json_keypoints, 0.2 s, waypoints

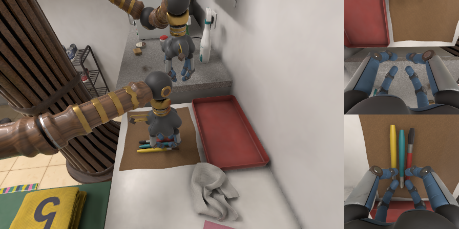R 659 -114 860, 0 0 -100, 35 94 0, 34, tips 0 -27 180, 26 0 179, 0 27 179, -26 0 179. L 637 138 1010, 0 0 -100, -36 -93 0, 39, tips 0 30 179, 29 0 179, 0 -29 178, -30 0 179. Base. Camera 834 -444 1419, -26 62 -74, 94 33 -5
{"right": {"points": [659.4, -114.3, 979.8, 650.1, -139.7, 859.8, 668.9, -88.9, 859.8], "thumb": [0.0, -26.8, 179.8], "index": [25.8, 0.1, 178.6], "middle": [0.1, 27.0, 179.5], "ring": [-25.7, 0.0, 178.7]}, "left": {"points": [637.1, 138.0, 1130.1, 626.5, 110.5, 1010.0, 647.7, 166.0, 1010.2], "thumb": [0.0, 29.7, 179.0], "index": [29.5, 0.0, 178.6], "middle": [0.0, -29.3, 178.4], "ring": [-29.5, 0.0, 178.5]}, "base": [0.0, 0.0, 0.000]}

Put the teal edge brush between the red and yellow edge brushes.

{"right": {"points": [658.7, -114.9, 990.9, 649.5, -139.7, 870.8, 667.9, -89.9, 870.9], "thumb": [0.0, -26.3, 178.4], "index": [26.9, 0.1, 179.0], "middle": [0.1, 26.0, 178.5], "ring": [-25.9, 0.1, 178.7]}, "left": {"points": [637.0, 137.9, 1130.3, 626.4, 110.5, 1010.2, 647.6, 165.9, 1010.4], "thumb": [0.0, 29.3, 178.4], "index": [29.8, 0.0, 178.4], "middle": [0.0, -29.7, 178.5], "ring": [-29.8, 0.0, 178.3]}}
